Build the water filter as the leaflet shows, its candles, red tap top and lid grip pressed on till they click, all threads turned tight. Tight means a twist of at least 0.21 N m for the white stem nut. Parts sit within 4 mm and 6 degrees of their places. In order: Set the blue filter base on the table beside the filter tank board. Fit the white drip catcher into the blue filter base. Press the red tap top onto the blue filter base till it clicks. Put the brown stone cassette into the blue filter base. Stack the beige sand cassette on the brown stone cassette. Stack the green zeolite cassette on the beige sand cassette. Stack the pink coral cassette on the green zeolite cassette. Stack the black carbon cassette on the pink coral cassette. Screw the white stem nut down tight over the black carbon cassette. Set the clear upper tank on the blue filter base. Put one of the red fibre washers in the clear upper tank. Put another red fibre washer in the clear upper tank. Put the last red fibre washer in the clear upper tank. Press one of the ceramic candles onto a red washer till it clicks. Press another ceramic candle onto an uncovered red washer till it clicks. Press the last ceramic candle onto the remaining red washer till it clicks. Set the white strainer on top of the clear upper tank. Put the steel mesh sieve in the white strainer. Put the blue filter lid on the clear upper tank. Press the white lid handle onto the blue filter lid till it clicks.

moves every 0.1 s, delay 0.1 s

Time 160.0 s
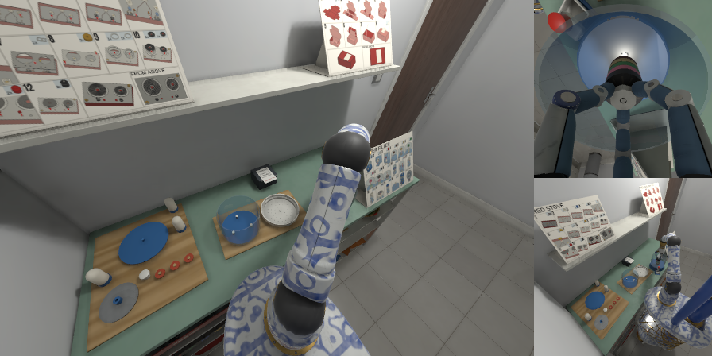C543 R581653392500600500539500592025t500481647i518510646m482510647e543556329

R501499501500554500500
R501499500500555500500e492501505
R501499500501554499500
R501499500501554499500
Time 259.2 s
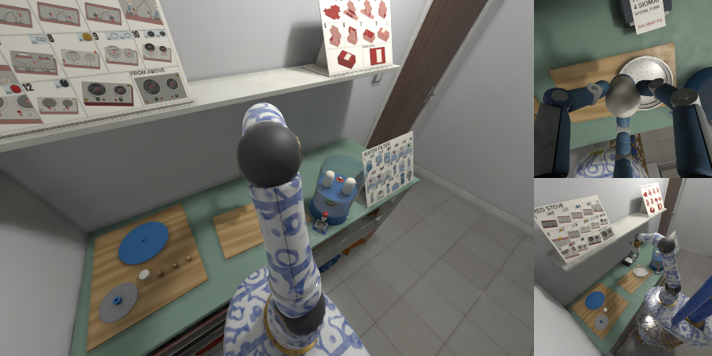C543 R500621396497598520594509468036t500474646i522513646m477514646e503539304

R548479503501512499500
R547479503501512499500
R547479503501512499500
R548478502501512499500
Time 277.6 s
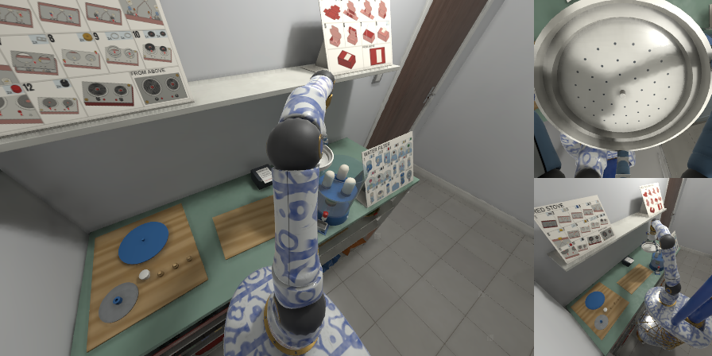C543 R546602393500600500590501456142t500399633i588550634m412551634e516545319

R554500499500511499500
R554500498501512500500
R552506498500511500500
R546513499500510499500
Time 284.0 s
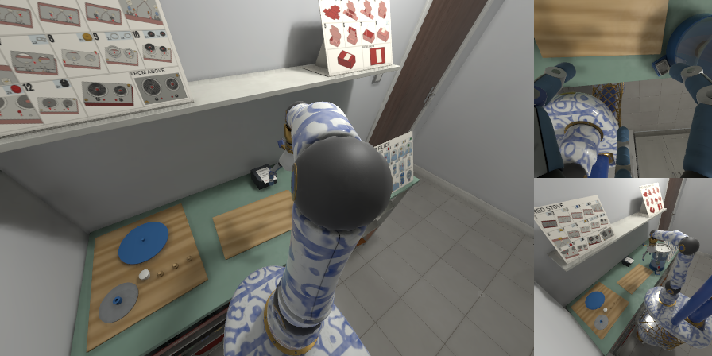C543 R517616362501600500600499495117t500433647i558534647m443533647e520533281

R457515479500487501500t500502500i496498500m504497500
R457515479499488501500t500505500i496498500m504497500
R458515480499488501500t500507500i496498500m504497500
R458516480500487501500t500505500i496498500m504498500
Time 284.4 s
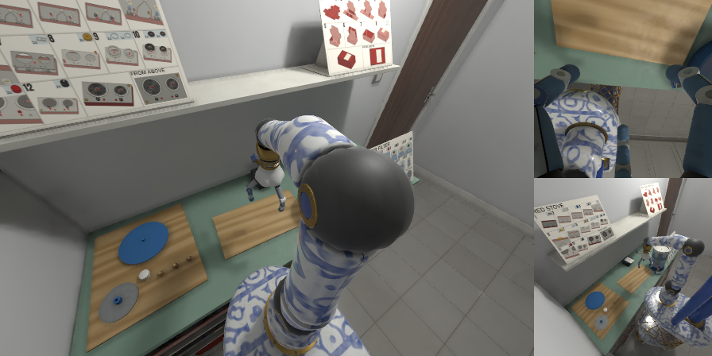C543 R498623352501600500599499514107t500438647i554531647m447530647e520533278

R457516479500487501500t500507500i496498500m504498500
R458515479500488501500t500503500i496498500m504498500
R457515480499487501500t500506500i496497500m504498500
R458515480499487501500t500502500i496497500m504498500
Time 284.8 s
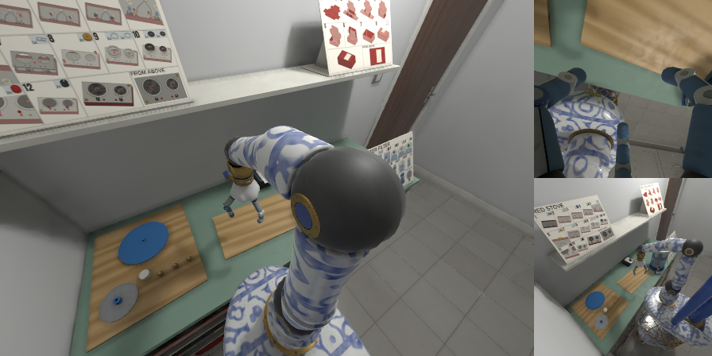C543 R479630343501600501594499534096t500445647i549529647m452528647e517533280

R458516480500488501500t500506500i496497500m504497500
R458516480500488501500t500503500i496498500m504497500
R457515480500487501500t500507500i496498500m504497500
R457515480500487501500t500504500i496498500m504498500
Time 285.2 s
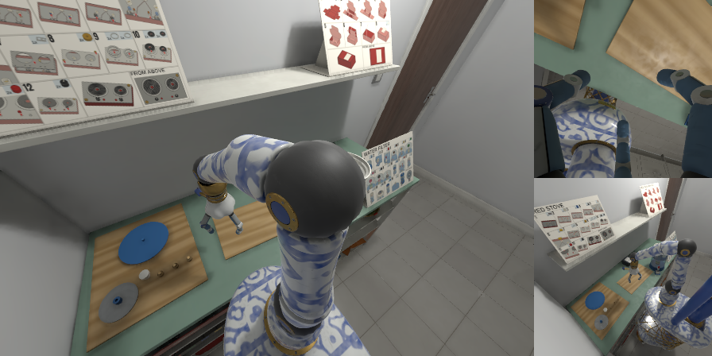C543 R460637334501600500586499551086t500450647i545526647m456525647e509534284

R457516479499487501500t500505500i496498500m505498500
R457515480499487501500t500505499i496497500m505498500
R457515480500488501500t500505497i496497500m504498498
R457516480500488501500t500505496i496497498m504497496
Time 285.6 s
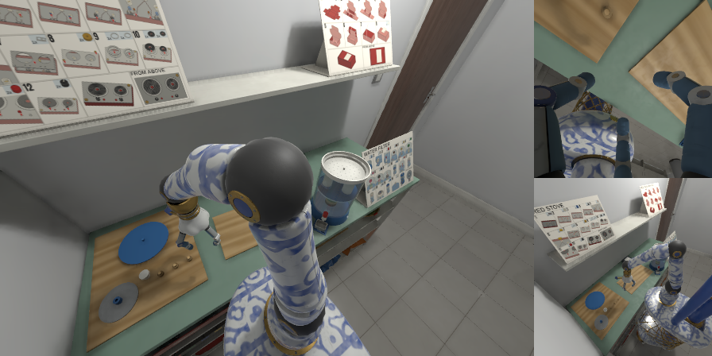C543 R441644324501600500574499568074t500456646i541523647m461523647e496537288

R457516480500487501500t500505494i496498496m505497494
R457515481500487501500t500505494i496498495m504497494
R457515480500487501500t500505494i495498494m504498494
R457516480500487502500t500504495i495498494m504498494
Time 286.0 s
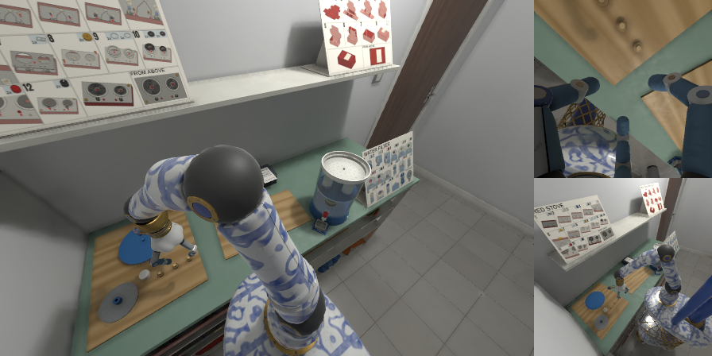C543 R422651315501600500559499581061t500463639i535520643m467519640e482542291

R457516480500487501500t500502497i496498494m504498494
R457515480500488501500i496498494m504498495
R456516480500487501500t500500499i496497495m504498497
R457516481500487501500t500503497i496497497m504498499
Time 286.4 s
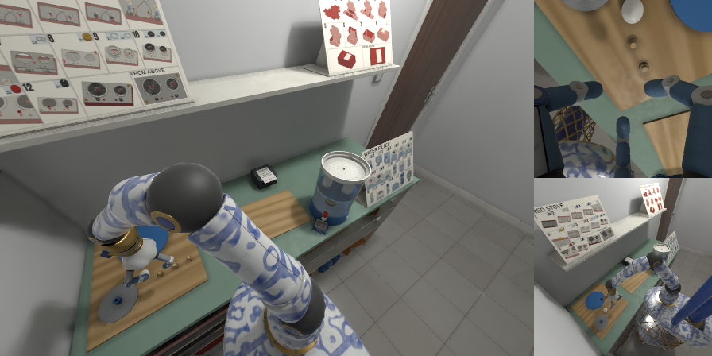C543 R406657307501600500544499590052t500466635i530518636m472516634e471549292

R456516481500488501500t500503497i496497498
R457516480500487501500t500506498i496498499m504497500
R457516480500487501500t500509500i495497500m504497500
R458515482500488501500t500508500i495498500m504497500
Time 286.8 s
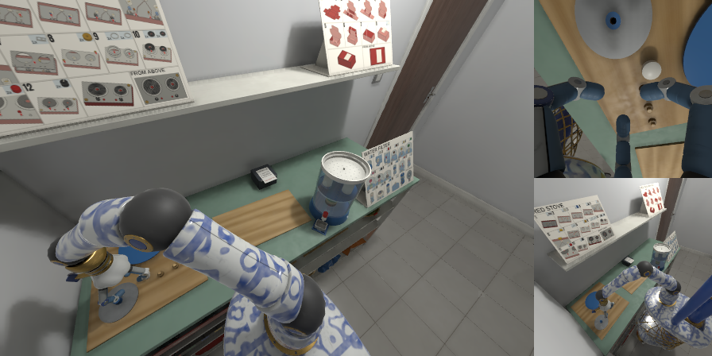C543 R384665296501600500523499597041t500470633i525514633m476514633e453565290

R466512485500490502500t500501500i496498500m503498500
R475509489500493502500t500500499i499500500m501500500
R487505495500496501500t500503498i496497497m505498497
R496502500t500501500i499499500m501500500
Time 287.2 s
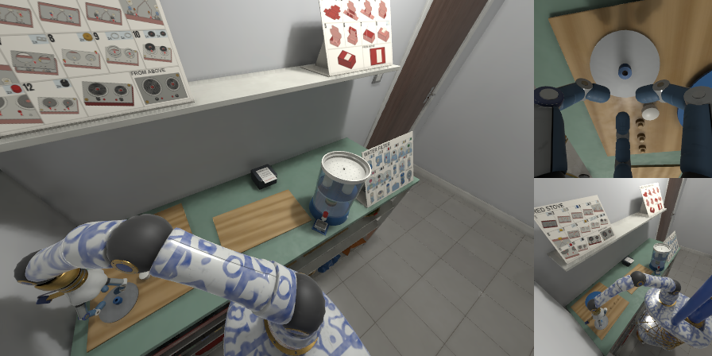C543 R371670290501600500510500600033t500475632i521512633m479512633e446576288

Rt500501499i497498498m504498498
Rt500504498i492496496m507496496
R500501501t500501501i501500501m499501501
R499511501
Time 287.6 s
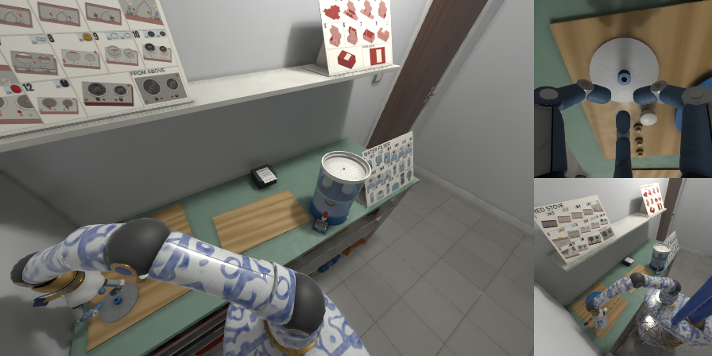C543 R371671290500600500509500600023t500478631i516509630m485509630e446576288

R498523502m495503503
R498529502
R500529501
R500523500
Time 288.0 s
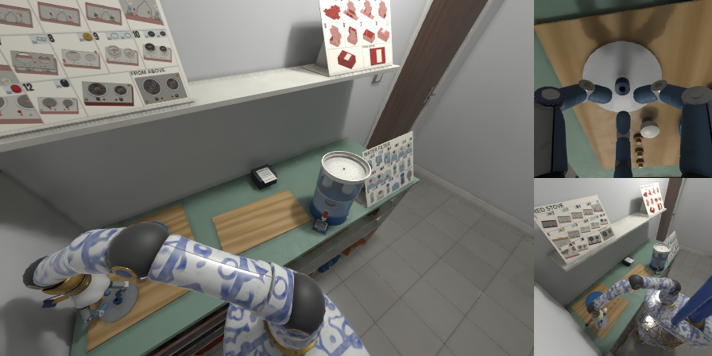C543 R370679290501600500509500600029t500477633i520511632m481512632e443581288

R500515500
R500507500
hold
hold
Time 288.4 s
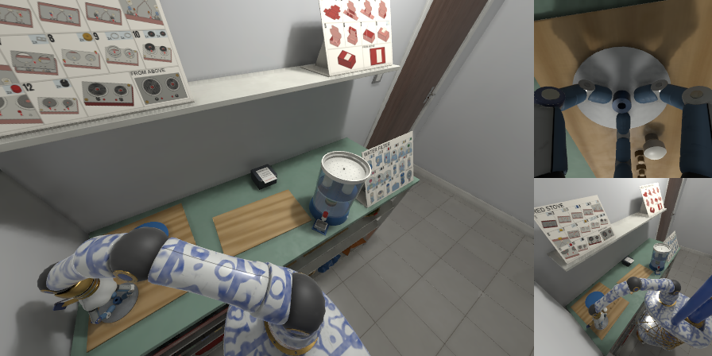C543 R370687290500600500509500600029t500477633i520511633m481512632e441585289

Rt500504500i497499500m502498500
Rt500506500i495498500m504497500
hold
Rt500504500i496498500m504498500
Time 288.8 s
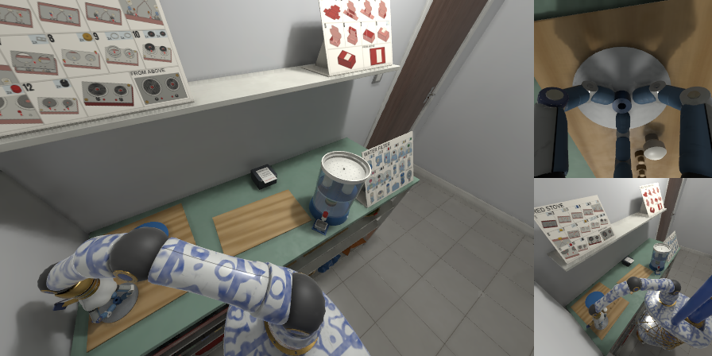C543 R370687290500600500509500600021t500482633i516510633m483510633e441585289

Rt500504500i496497500m504498500
Rt500501500i496497500m501500500
Rt500501498i497498498m503498498
Rt500503496i494497495m506496495
hold
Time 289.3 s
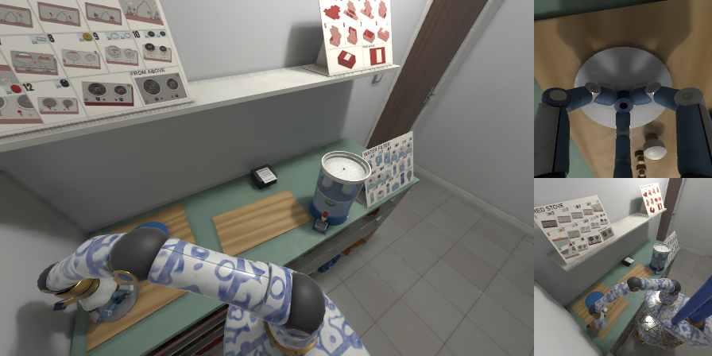C543 R370687290500600500509500600018t500483633i514508633m485509633e441585289

hold
Rm506498497
Rt500503499
hold
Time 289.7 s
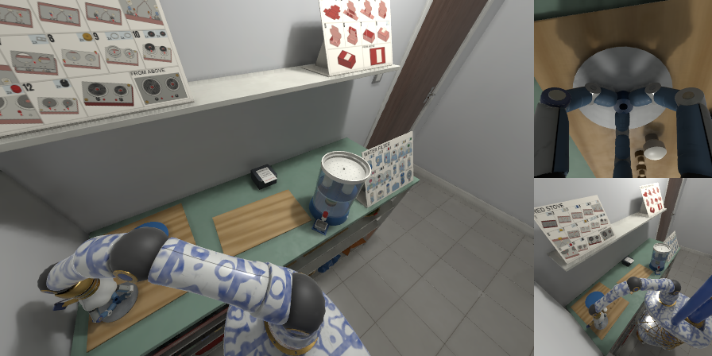C543 R370687290500600500509500600017t500484631i514508632m485508632e441585289

R501498500m506497497
R502486501t500503498i494497496
R507473503
R521470510t500504498i494496496
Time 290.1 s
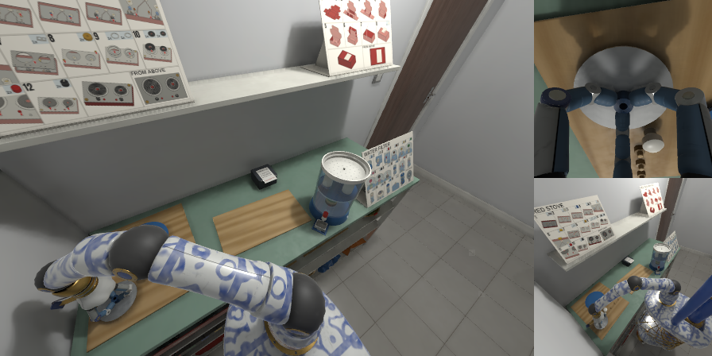C543 R371681291500600500509500600016t500484632i514508632m485508632e444580289

R535471517i493496496m507497496
R543475521i493496495
R546479522t500505497i492496495m508496495
R546482522
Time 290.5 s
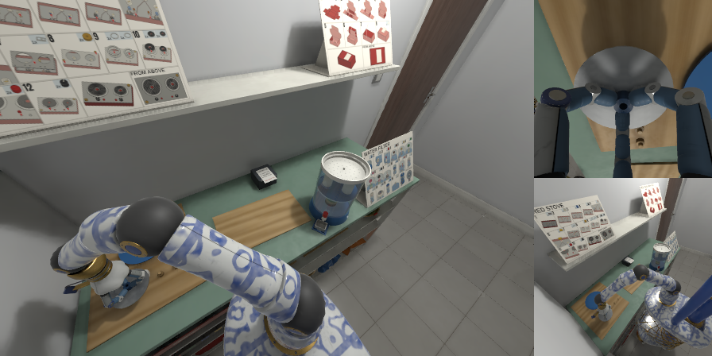C543 R388670299499600500509500600016t500484632i514508632m486508632e457562293

R547482523
R547481523
R547481522
R547482522
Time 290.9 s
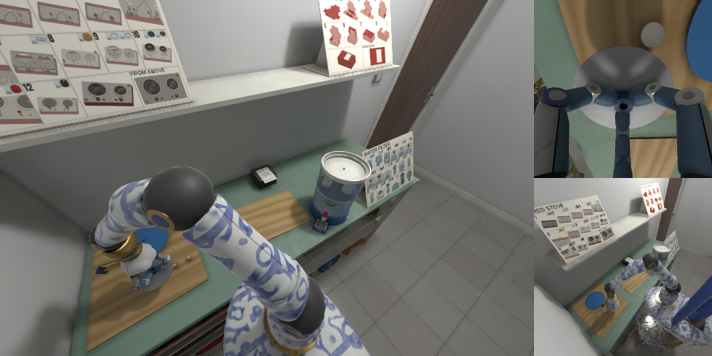C543 R409662309499600500509500600016t500484632i514508632m486508632e473549295

R547482523
R547482523
R547482523
R547482523
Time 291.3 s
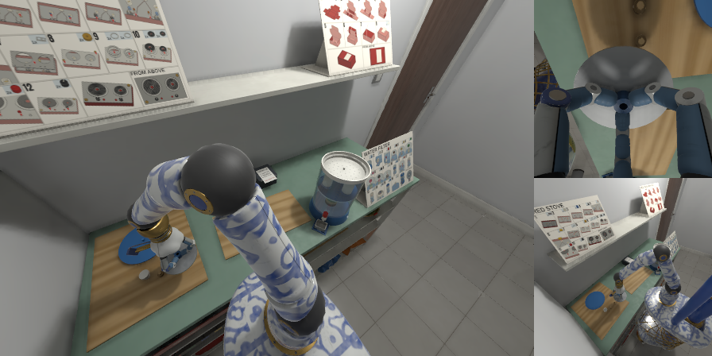C543 R427655318499600500509500600016t500484632i514508632m486508632e485542295

R546482523
R546482522
R547482523
R546482522
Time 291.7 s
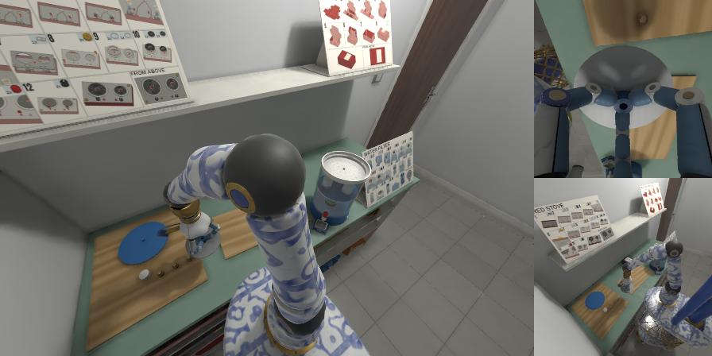C543 R447647328499600500509500600016t500484632i514508632m486508632e500536290

R546482523
R546482523
R547482523
R547482523
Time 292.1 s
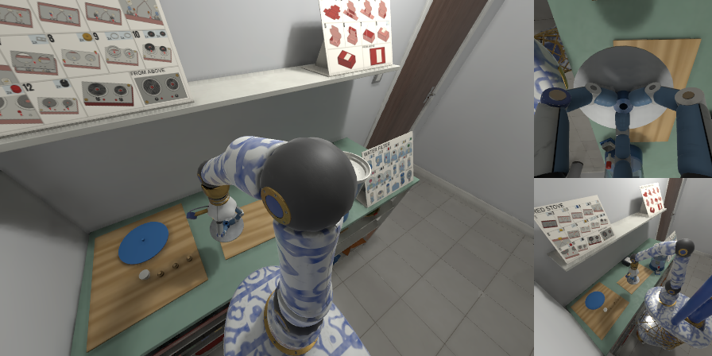C543 R470638339499600500509500600016t500484632i514508632m486508632e513533283

R547482523
R547482523
R547481523
R546482523
